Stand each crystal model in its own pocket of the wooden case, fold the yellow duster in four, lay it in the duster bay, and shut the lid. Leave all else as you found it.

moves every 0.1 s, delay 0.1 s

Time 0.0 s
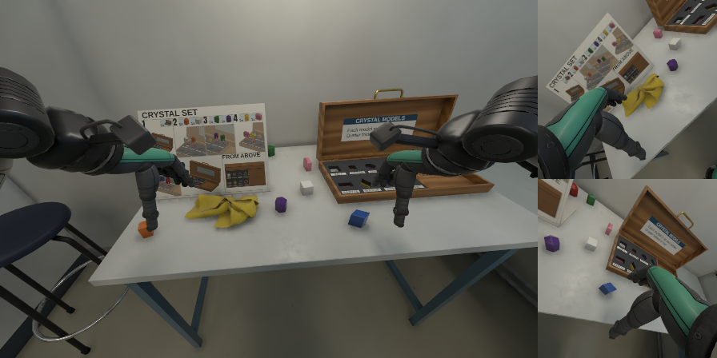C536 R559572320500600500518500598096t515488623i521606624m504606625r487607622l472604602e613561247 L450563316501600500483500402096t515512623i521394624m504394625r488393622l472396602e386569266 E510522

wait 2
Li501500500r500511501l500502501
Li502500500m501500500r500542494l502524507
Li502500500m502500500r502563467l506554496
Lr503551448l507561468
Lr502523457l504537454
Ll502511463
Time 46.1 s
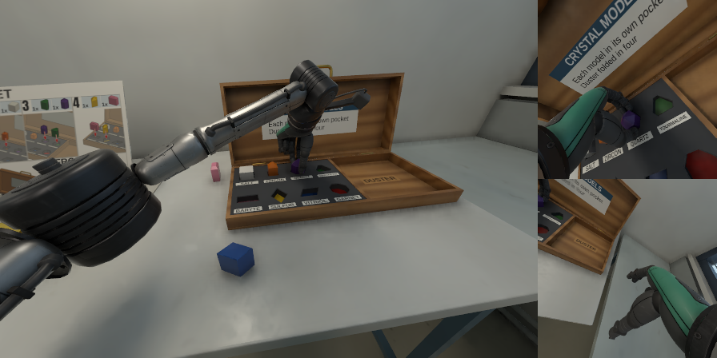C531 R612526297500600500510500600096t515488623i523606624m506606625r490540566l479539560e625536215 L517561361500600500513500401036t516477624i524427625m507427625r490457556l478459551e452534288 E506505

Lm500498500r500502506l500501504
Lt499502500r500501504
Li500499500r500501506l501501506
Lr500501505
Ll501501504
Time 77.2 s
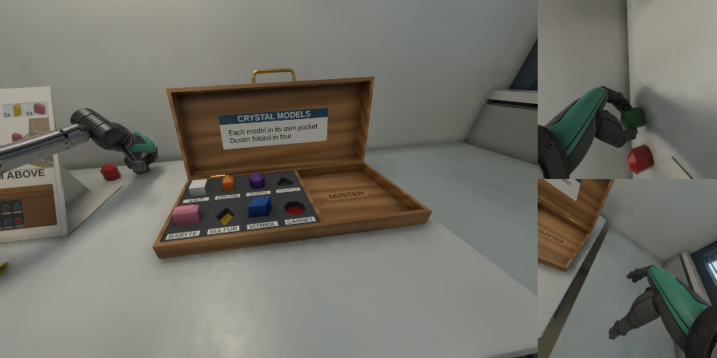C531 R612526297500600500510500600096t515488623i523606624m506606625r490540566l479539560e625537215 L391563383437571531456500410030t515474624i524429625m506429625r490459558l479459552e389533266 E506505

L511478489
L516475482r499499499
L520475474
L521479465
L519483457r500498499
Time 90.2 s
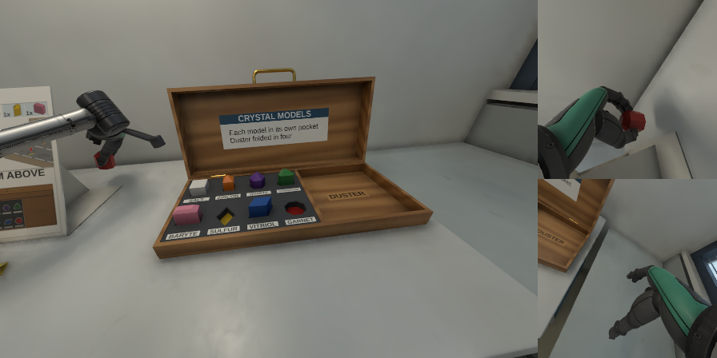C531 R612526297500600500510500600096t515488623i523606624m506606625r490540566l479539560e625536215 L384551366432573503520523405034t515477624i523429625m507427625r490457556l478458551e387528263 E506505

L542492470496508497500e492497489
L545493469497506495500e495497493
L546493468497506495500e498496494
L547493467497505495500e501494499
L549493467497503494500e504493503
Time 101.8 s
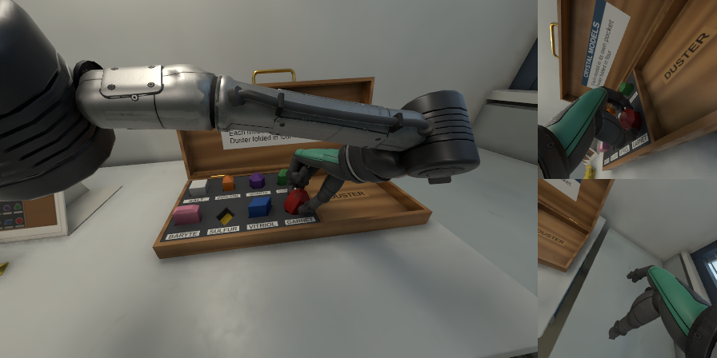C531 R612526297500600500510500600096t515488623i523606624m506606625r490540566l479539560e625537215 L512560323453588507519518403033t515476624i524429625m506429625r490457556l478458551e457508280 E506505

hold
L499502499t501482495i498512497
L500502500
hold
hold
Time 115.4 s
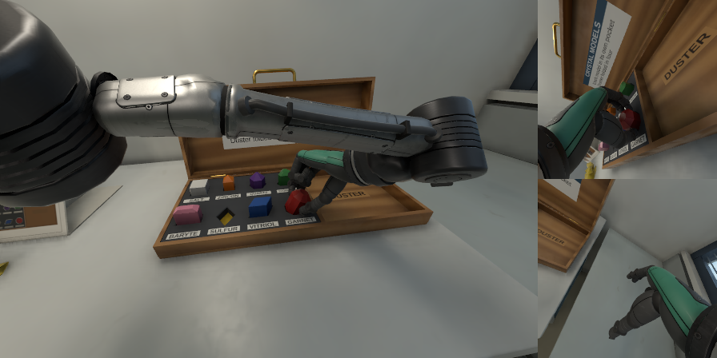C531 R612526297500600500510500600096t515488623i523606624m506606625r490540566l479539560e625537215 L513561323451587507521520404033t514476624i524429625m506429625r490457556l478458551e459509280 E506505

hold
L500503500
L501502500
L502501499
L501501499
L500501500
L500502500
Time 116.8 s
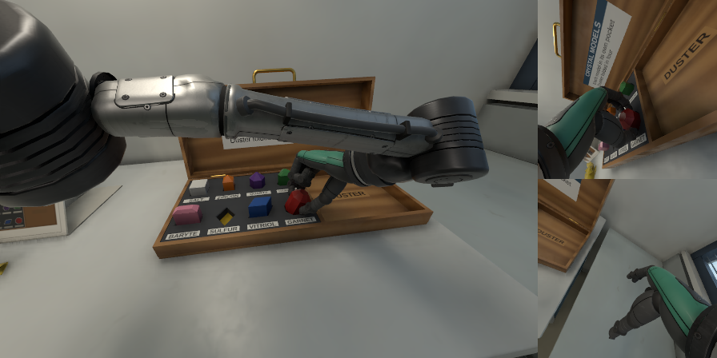C531 R612526297500600500510500600096t515488623i523606624m506606625r490540566l479539560e625537215 L513560322451587508521520404033t515476624i524428625m506428625r490457556l478458551e459509280 E506505

L500499499
L500501499
hold
L500502499
hold
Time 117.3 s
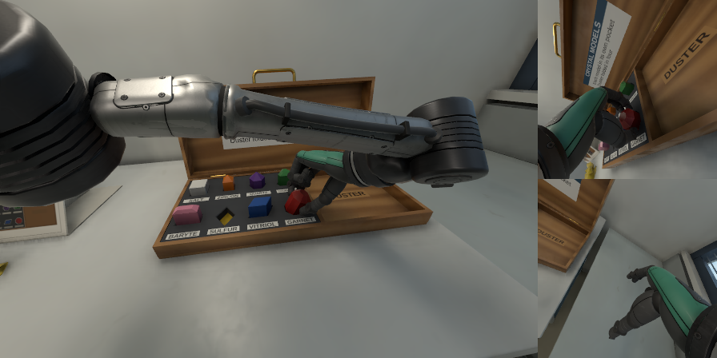C531 R612526297500600500510500600096t515488623i523606624m506606625r490540566l479539560e625537215 L513561322451587508520520404033t516476624i524428625m506429625r490457556l478458551e458509280 E506505

L501502499t501482496i498512498
L502502498
hold
hold
L500499499500500498500
L499497499499500496500e493492497
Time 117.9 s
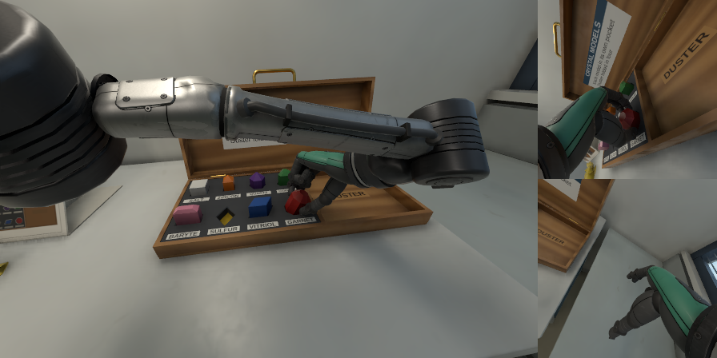C531 R612526297500600500510500600096t515488623i523606624m506606625r490540566l479539560e625537215 L513561322452587508521520404033t515475624i523427625m505428625r490457556l478458551e458509280 E506505

L497495498499500494500e490490497
L496493498499500492500e486491498
L496492498498499489500e481493499
L495494499498499487500
L496495499498500486500t499483495i499513497
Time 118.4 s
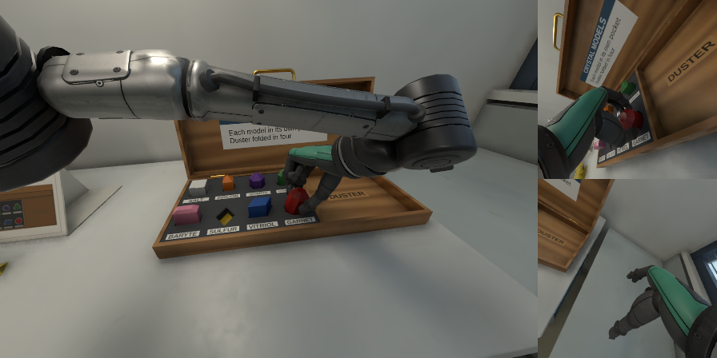C531 R612526297500600500510500600096t515488623i523606624m506606625r490540566l479539560e625537215 L512558322466594506524515404033t516476624i523428625m505428625r490457556l478458551e449505279 E506505

L496495499498500486500
L497496499499499488500
L497498500499499490500
Lt502481495i498510498m501508498
hold
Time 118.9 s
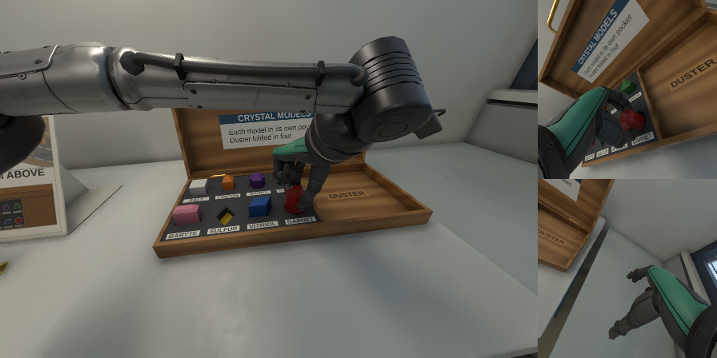C531 R612526297500600500510500600096t515488623i523606624m506606625r490540566l479539560e625537215 L511557321487599503527507404033t513477624i524429625m506429625r490457556l478458551e440507281 E506505

L500499499500500500500
hold
L500499500
L500500501501498500500
L500500502502495500500
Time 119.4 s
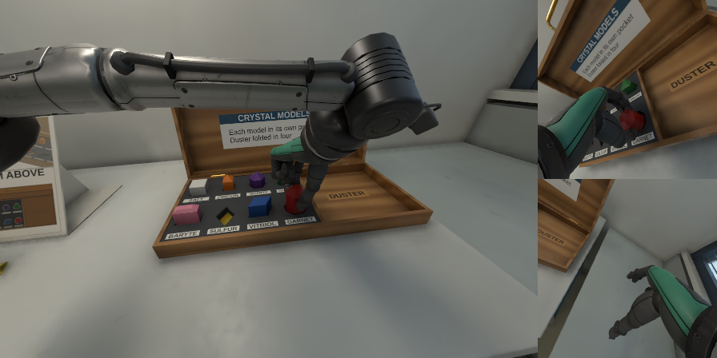C531 R612526297500600500510500600096t515488623i523606624m506606625r490540566l479539560e625537215 L511557321487599503528507404033t514476624i523429625m506429625r490457556l478458551e440507281 E506505

L500500502503494500500
L500501502502495500500
L500503501501497500500
L500505500t503481495
L500505500
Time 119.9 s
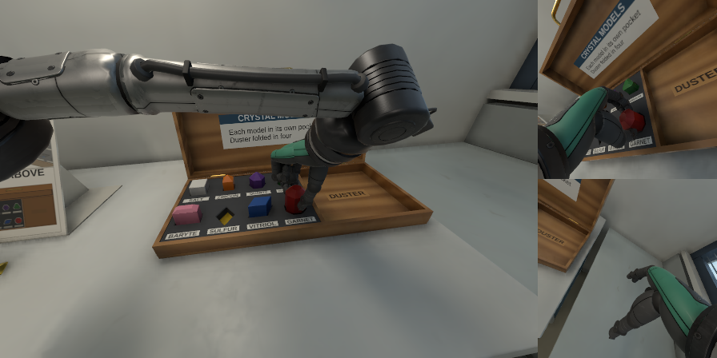C531 R612526297500600500510500600096t515488623i523606624m506606625r490540566l479539560e625537215 L511558322487599505535510407033t514476624i523429625m506429625r490457556l478458551e442507281 E506505

L500504500
L500505499
L500505499
L500505500
L500504500
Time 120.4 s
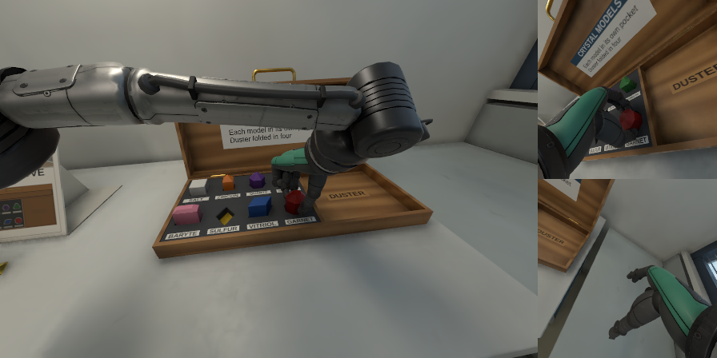C531 R612526297500600500510500600096t515488623i523606624m506606625r490540566l479539560e625537215 L511561322487599505535510407033t514476624i523429625m506429625r490457556l478458551e442509282 E506505

L500499500
hold
hold
L500499499
hold
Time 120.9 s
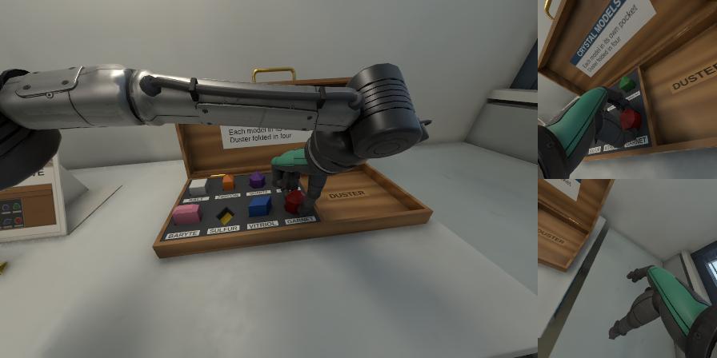C531 R612526297500600500510500600096t515488623i523606624m506606625r490540566l479539560e625537215 L511561322487599505535509407033t514476624i523429625m506429625r490457556l478458551e442509282 E506505

hold
Lt503483496m500508498
Lt501492498i499505499m500503499
Lt500501500i500499500m500499500
hold
Lt500501500i500498500m500498500
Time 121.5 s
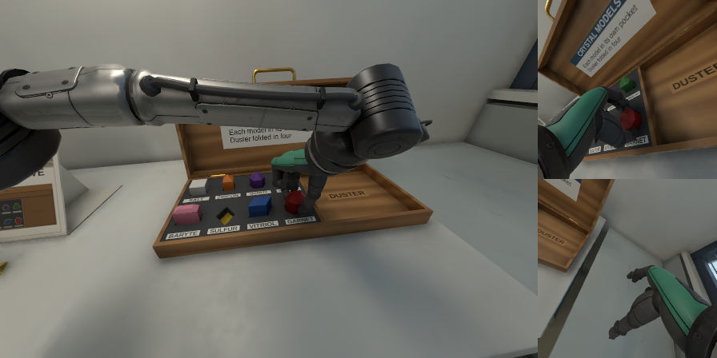C531 R612526297500600500510500600096t515488623i523606624m506606625r490540566l479539560e625537215 L511561322487599505535510407035t514478624i524427625m506428625r490457556l478458551e442509282 E506505

Lt500502500i500498500m500498500
Lt500504500i500496500m500496500
Lt500507500i500495500m500495500r500502503l500502504
Lr500503504l500501503
Lt501504500i500498500r500502507l501502506
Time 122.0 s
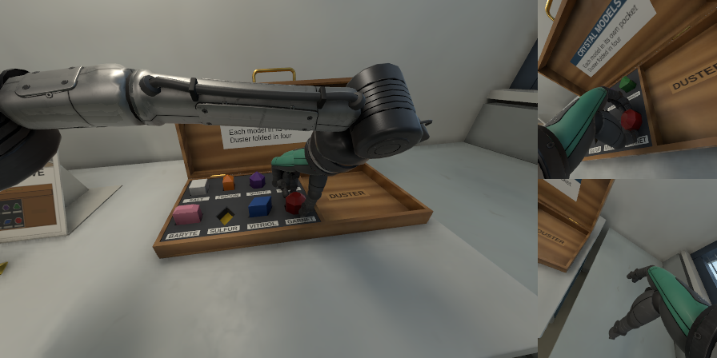C531 R612526297500600500510500600096t515488623i523606624m506606625r490540566l479539560e625537215 L511561322487599505535510407044t514482624i524423625m506423626r490457557l478459551e442509282 E506505

Lr500500504l501501503
Lr500500503l500500502
Lt501502501r500500502l500500502
Lr500500502
Lr500500502
Lr500500502l501500502
L500499500
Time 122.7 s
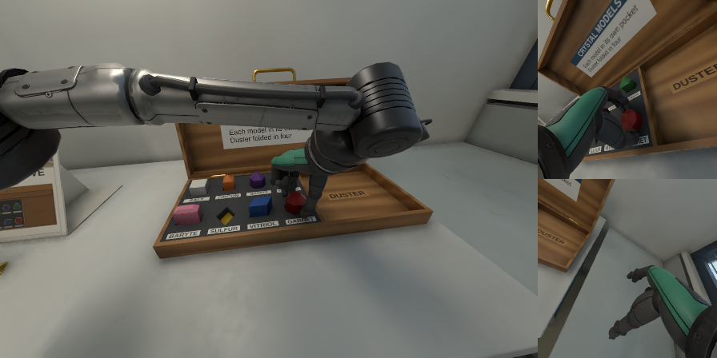C531 R612526297500600500510500600096t515488623i523606624m506606625r490540566l479539560e625537215 L511561323487599505535509407049t515485625i524421625m506421626r490459565l478461559e442509282 E506505

L500493500t501502500
L500484499
L500474499t500499500
L499467500
L500469500
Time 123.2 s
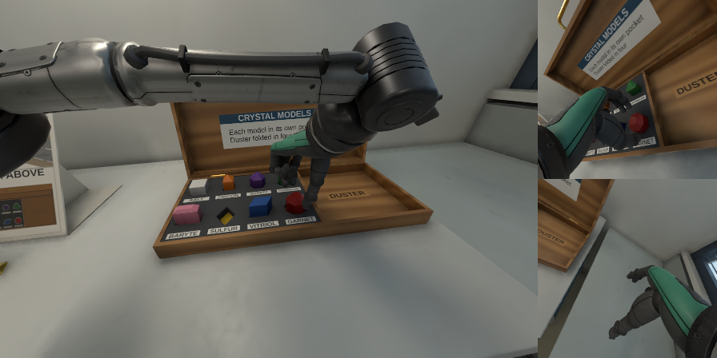C531 R612526297500600500510500600096t515488623i523606624m506606625r490540566l479539560e625537215 L511550322487599505535510407050t516486625i524421625m506421626r490459566l479461560e442505280 E506505

L500479499
L500488499e502493496
hold
hold
hold
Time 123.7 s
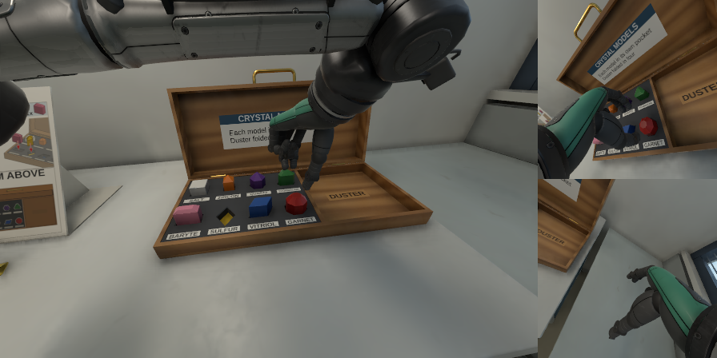C531 R612526297500600500510500600096t515488623i523606624m506606625r490540566l479539560e625537215 L511544322487599505535510407049t516485625i524421625m506421626r490459566l479461560e443503278 E506505

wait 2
B499500502
B494500514
B487499532
B480498548
B477498554
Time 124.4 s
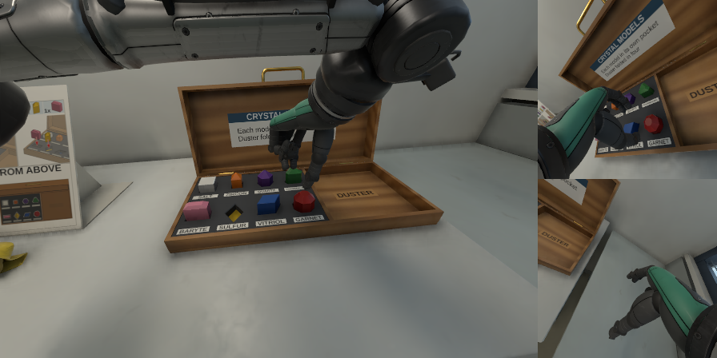C531 R612526297500600500510500600096t515488623i523606624m506606625r490540566l479539560e624536216 L511545322487599505535509407049t516485625i524421625m506421626r490459566l479461560e440503275 E506505

B478498552
B482498542
B490499525
hold
hold
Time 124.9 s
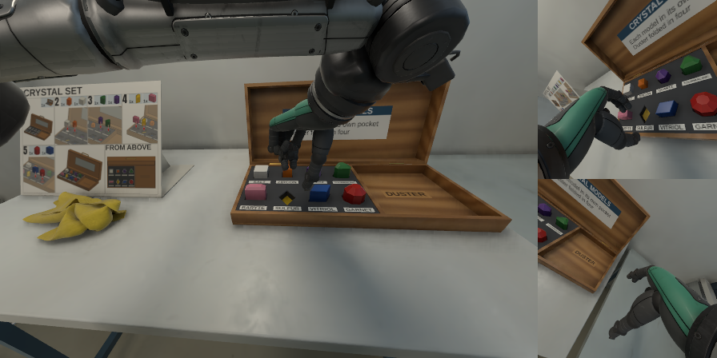C531 R612526297500600500510500600096t515488623i523606624m506606625r490540566l479539560e625537216 L511544323487599506535510407049t516485625i524421625m506421626r490459566l479461560e443503279 E506505

hold
hold
hold
hold
hold
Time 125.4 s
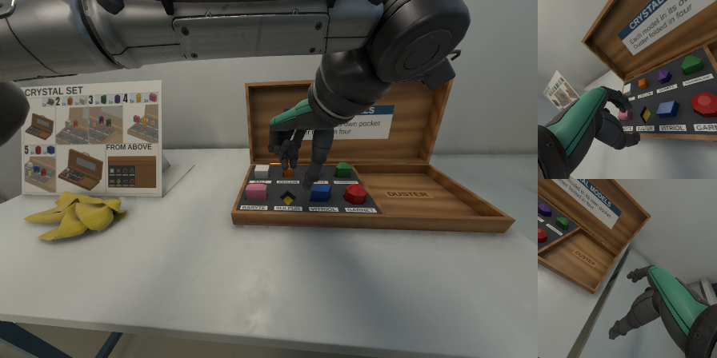C531 R612526297500600500510500600096t515488623i523606624m506606625r490540566l479539560e625537215 L511544322487599505535510407049t516485625i524421625m506421626r490459566l479461560e443503278 E506505

R495496507502500500500t500503501i500494501m500497500 L492498499500504500500m500501500
R488491515505500500500t500508501i500489501m500492500 L481495498499508499500
R477484527508500499500t500512501i501486501m500488500 L467492497498514499500
R469478538511500498500t500512500i501488500m500488500 L455491496497520499500
R464475545513500498500t500511500i500489500m500488500 L448490495497523498500e429511482
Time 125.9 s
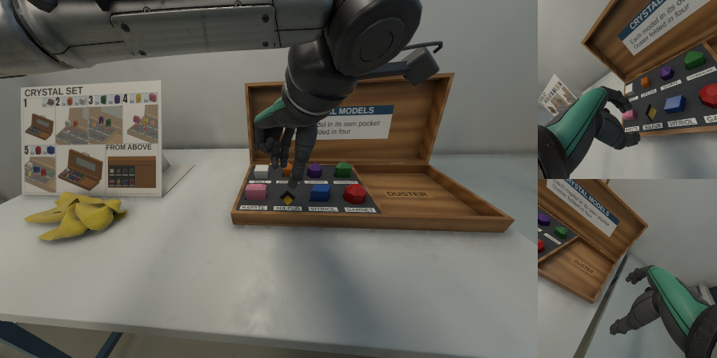C531 R605521306501600509510491599081t515498624i524592626m506596625r490540566l479539560e622536226 L501542322489599506520508402049t516485625i524421625m506422626r490459566l479461560e423505277 E506505

R463475547514500499500t500512500i500489500m500488500 L445490494497525498500e430516475
R463474547515500499500t500514500i500488500m500488500 L445488494496525499500e434523471
R463474548515500499500t500512500i500488500m500488500 L445488494496525499500e442527468
R463475548515500499500t500511500i500488500m500488500 L445489495496525499500e450527465
R463476548515500498500t500510500m500488500 L445489495496525499500
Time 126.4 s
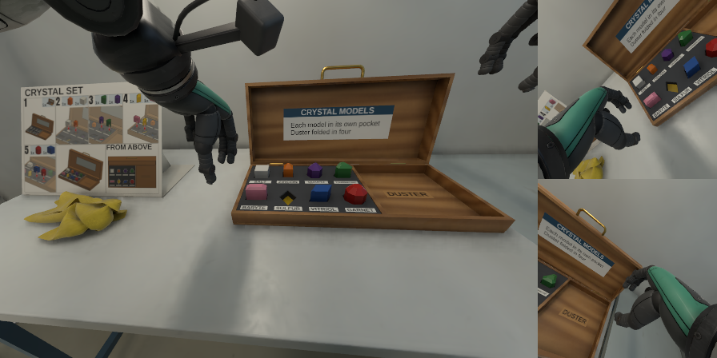C531 R585508334503594533509467594044t515516624i524574626m506578625r490540566l479539560e612531247 L471536319494600505473503404049t516485625i524421625m506422626r490459566l479461560e389517260 E506505

R464478546513500499500t500509500i500494500m500493500 L445489495496526498500
R464482543510500499500t500504500i500496500m500495500 L445489495496526498500
R464486540506500499500t500503500m500496500e468486526 L447489495497525499500
R465490537504501500500i500498499m500498499e467484523 L452489495497523499500
R466491535t501512497i499494498m500494498r500500498l500500498 L464491496498517499500
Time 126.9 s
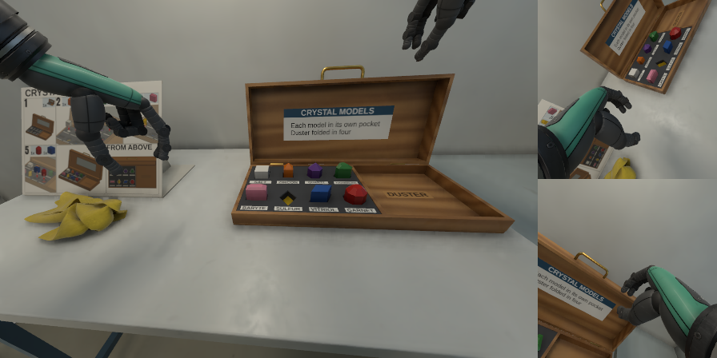C531 R568498356505588548508452587026t515525624i524566626m506567625r490540566l479539560e598526260 L445531316499600502436501423049t516485625i524421625m506422626r490459566l479461560e378527248 E506505

R467493534501500500500t500502500i500499500m500499500r500500499l500500499 L477495498499511500500
R468493533t500507498i499497499m500496499r500500498l500500499 L489497499499506501500
R471493530t499496501i500503501m500502501r500500501l500500501
R478495522
R487497514
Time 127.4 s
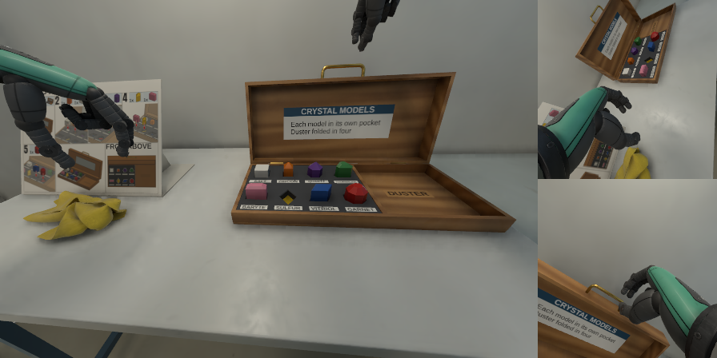C531 R548494375505587549508451587017t515531623i523563625m506564625r490540565l478539559e573515271 L433528315500600500423500436049t516485625i524421625m506422626r490459566l479461560e377529245 E506505

R495498507
hold
hold
R501500500
hold
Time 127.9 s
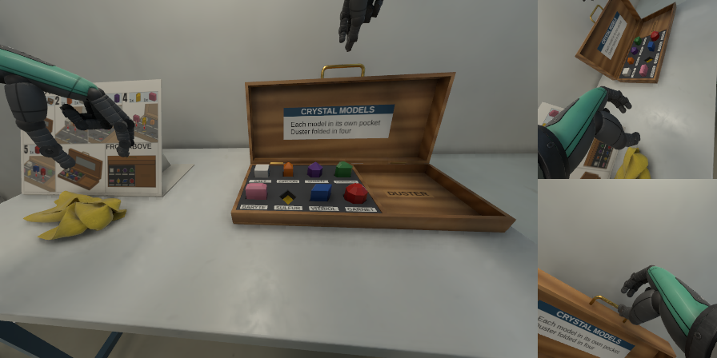C531 R546493378505587549508450586021t515529624i523565625m506565625r490540566l478539560e570514271 L433528315500600500423500436049t516485625i524421625m506422626r490459566l479461560e376529245 E506505

R500503502
R500507504
R501513506
R502517508
R502519509
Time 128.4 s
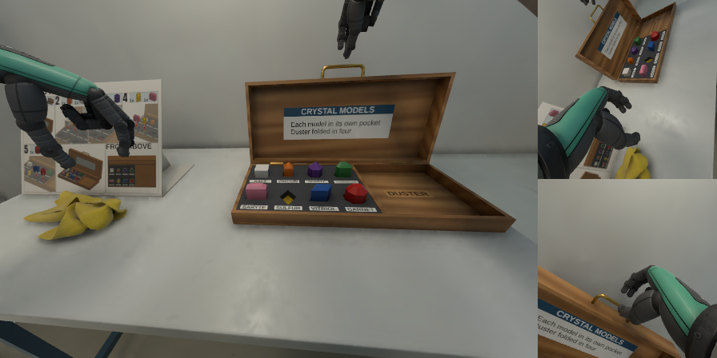C531 R546499381505587549509450586021t515529624i523565625m506565625r490540566l478539560e571517272 L433528315500600500423500436049t516485625i524421625m506422626r490459566l479461560e377529245 E506505

R501518509501500500500
R500514507
R500509504
R500504502
hold
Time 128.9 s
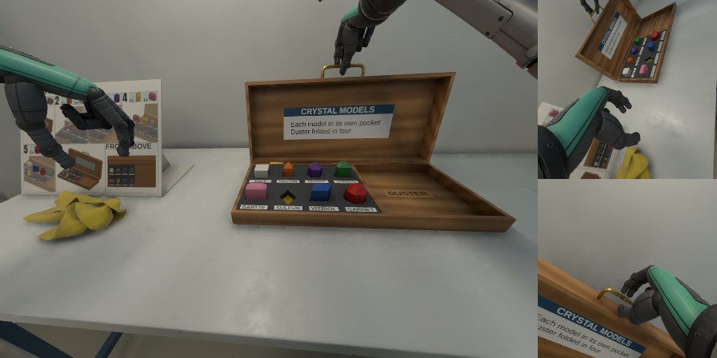C531 R547505384505586550509450586021t515529624i523565625m506565625r490540566l478539560e572521273 L433528315500600500423500436049t516485625i524421625m506422626r490459566l479461560e377529245 E506505

hold
Rt500502500i500497500m500498500
Rt500505500i500495500m500495500
R500500499i500495500
Rt500504500i500495500m500495500
Rt500503500i500495500m500495500
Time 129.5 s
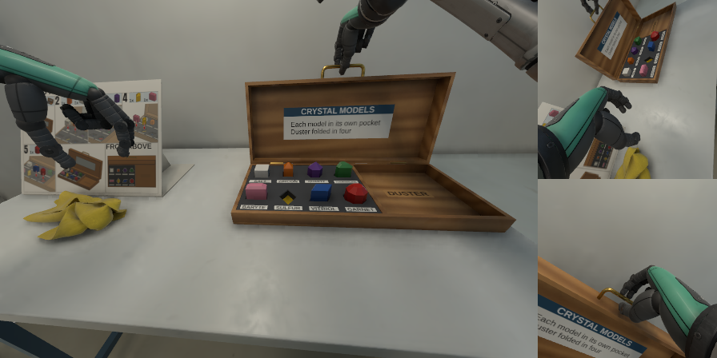C531 R546506384505586550508450586011t515533624i523559626m506560625r490540566l478539560e572521273 L433528315500600500423500436049t516485625i524421625m506422626r490459566l479461560e377529245 E506505

Rt500503500i500495500m500495500
Rt500504500i500494500m500495500
Ri500499500m501500500
Rt500504500i500500499m500500499
Rt500502499i499496498m500497498
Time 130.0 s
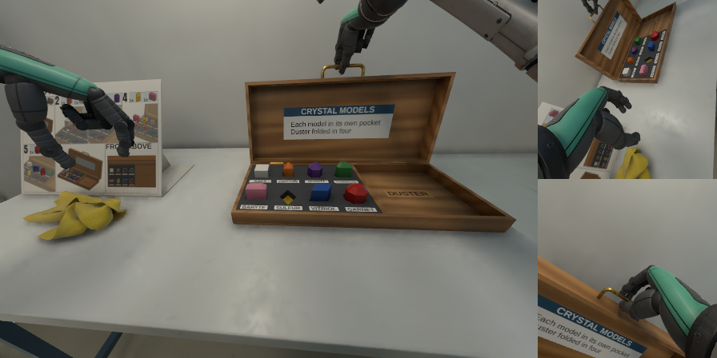C531 R547506384505586550509450586005t515537624i524556626m507557626r490540566l478539560e572521273 L433528315500600500423500436049t516485625i524421625m506422626r490459566l479461560e376528245 E506505

Rt501506498i499493498m499494498r500500498l501500498
Rt501509496i498491497m499492497r500500497
Rt501510497i499492498m500494498l501500497
Rr500500497
Ri499494498r500500497l501500497
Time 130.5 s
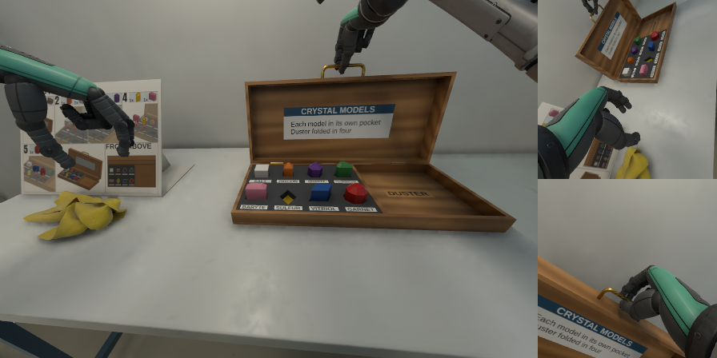C531 R547506384505586550509450586001t515538624i524553626m506554625r490540563l479539557e572521273 L433528315500600500423500436049t516485625i524421625m506422626r490459566l479461560e376528245 E506505

Rr500500497
Rt501510496r500500497l500500498
Rr500501497l500500498
hold
R500497498i499495498r500501498l500501498
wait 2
